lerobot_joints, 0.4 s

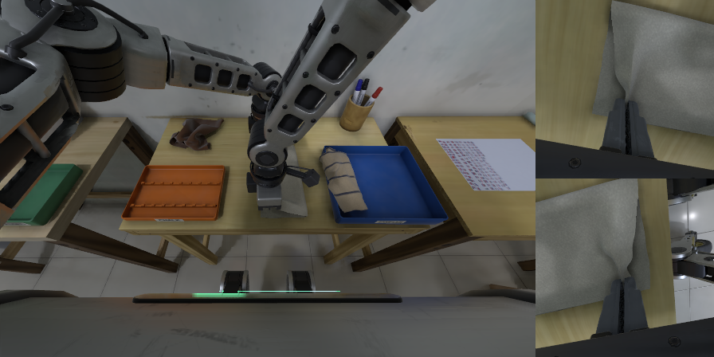R joints 127 -15 -144 112 125 -26 173, 316 -2 32, 0 0 -100, -100 -4 0, 2. L joints 95 3 -120 67 -72 65 -28, 501 6 32, 0 0 -100, -100 -5 0, 2. Torso joints 335. Base. Head 0 56. Camera 111 0 446, 56 0 -83, 0 -100 0
{"right_j1.pos": 126.6, "right_j2.pos": -14.8, "right_j3.pos": -143.7, "right_j4.pos": 112.4, "right_j5.pos": 125.1, "right_j6.pos": -25.8, "right_j7.pos": 173.1, "right_grip.pos": 2, "left_j1.pos": 95.2, "left_j2.pos": 3.1, "left_j3.pos": -119.9, "left_j4.pos": 67.1, "left_j5.pos": -72.2, "left_j6.pos": 65.5, "left_j7.pos": -28.4, "left_grip.pos": 2, "t1.pos": 335.3, "forward.pos": 0.0, "left.pos": 0.0, "turn_left.pos": 0.0, "pan.pos": -0.1, "tilt.pos": 56.1}

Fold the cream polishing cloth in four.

{"right_j1.pos": 125.2, "right_j2.pos": -16.9, "right_j3.pos": -143.9, "right_j4.pos": 110.5, "right_j5.pos": 125.5, "right_j6.pos": -25.5, "right_j7.pos": 173.2, "right_grip.pos": 0, "left_j1.pos": 94.4, "left_j2.pos": 4.1, "left_j3.pos": -120.6, "left_j4.pos": 67.4, "left_j5.pos": -72.9, "left_j6.pos": 64.4, "left_j7.pos": -28.9, "left_grip.pos": 0, "t1.pos": 335.7, "forward.pos": 0.0, "left.pos": 0.0, "turn_left.pos": 0.0, "pan.pos": -0.2, "tilt.pos": 56.0}
